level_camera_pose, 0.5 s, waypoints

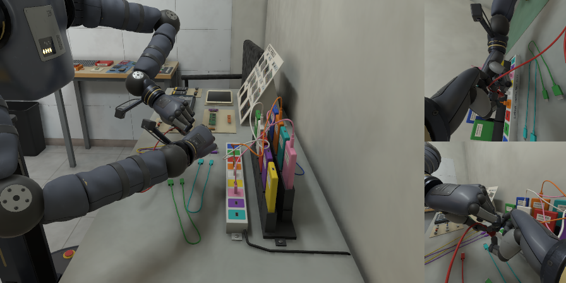R -50 407 831, -15 60 79, 73 -47 49, 5, tips 17 32 108, 19 58 106, 6 45 62, -10 43 56, -22 42 51. L -61 387 828, 63 78 -2, -41 35 85, 0, tips 17 -38 106, 19 -53 108, 6 -45 63, -10 -42 56, -22 -42 51. Base. Camera 1265, 0 44 90, 100 -1 0
R488602458485560579573453549005t500500500i500500500m500500500r500500500l500500500 L485597457563578498459535585000t500500500i500500500m500500500r500500500l500500500 B500500500

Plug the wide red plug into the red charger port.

R487602458485560579573453549007t500498500i500502500 Lt505476483i506523481
